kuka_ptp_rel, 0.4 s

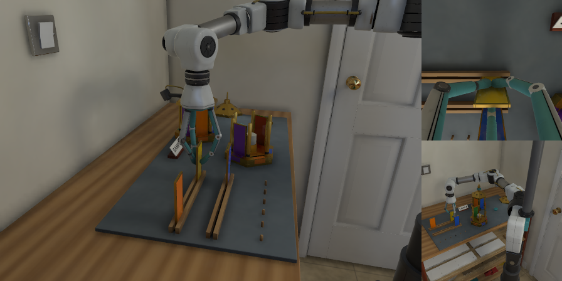R joints 92 52 -105 72 -85 78 -3, 604 -349 78, 0 0 -100, -93 -36 0, 4, tips 0 -7 199, 5 2 199, -10 6 199. Torso joints 417. Base. Camera 915 326 441, -42 -82 -38, -89 45 2

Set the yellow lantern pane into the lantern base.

PTP_REL {A1 1.71, A2 0.37, A3 0.49, A4 0.60, A5 0.26, A6 2.03, A7 0.17}
GRIP(0.0)
SET_thumb({thumb_x 0.0, thumb_y 2.0, thumb_z -1.0})
SET_index({index_x -2.8, index_y -1.2, index_z -0.9})
SET_middle({middle_x 2.9, middle_y -1.6, middle_z -1.0})
